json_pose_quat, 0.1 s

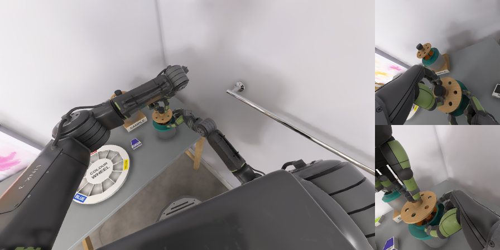R 511 -86 101, 33 76 -55, 93 -37 4, 39, tips 23 10 125, 19 85 126, 7 43 70, -10 40 62, -21 39 56. L 527 -52 184, 1 0 -100, -69 -72 -1, 28, tips 15 -24 125, 24 -66 126, 7 -68 125, -10 -40 66, -21 -39 60. Base. Camera 88 -27 608, 57 -21 -79, -34 -94 0
{"right": {"position": [0.511, -0.086, 0.101], "rotation": [0.251, -0.726, -0.500, -0.400], "gripper": 0.039, "thumb": [0.023, 0.010, 0.125], "index": [0.019, 0.085, 0.126], "middle": [0.007, 0.043, 0.070], "ring": [-0.010, 0.040, 0.062], "little": [-0.021, 0.039, 0.056]}, "left": {"position": [0.527, -0.052, 0.184], "rotation": [0.003, -0.928, 0.373, -0.002], "gripper": 0.028, "thumb": [0.015, -0.024, 0.125], "index": [0.024, -0.066, 0.126], "middle": [0.007, -0.068, 0.125], "ring": [-0.010, -0.040, 0.066], "little": [-0.021, -0.039, 0.060]}, "base": [0.000, 0.000, 0.000]}

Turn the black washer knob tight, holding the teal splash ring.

{"right": {"position": [0.511, -0.085, 0.085], "rotation": [0.253, -0.736, -0.498, -0.384], "gripper": 0.024, "thumb": [0.016, 0.016, 0.125], "index": [0.016, 0.078, 0.126], "middle": [0.007, 0.043, 0.067], "ring": [-0.010, 0.040, 0.059], "little": [-0.021, 0.039, 0.054]}, "left": {"position": [0.528, -0.052, 0.183], "rotation": [0.003, -0.923, 0.385, -0.002], "gripper": 0.024, "thumb": [0.015, -0.023, 0.125], "index": [0.024, -0.061, 0.126], "middle": [0.007, -0.063, 0.125]}}
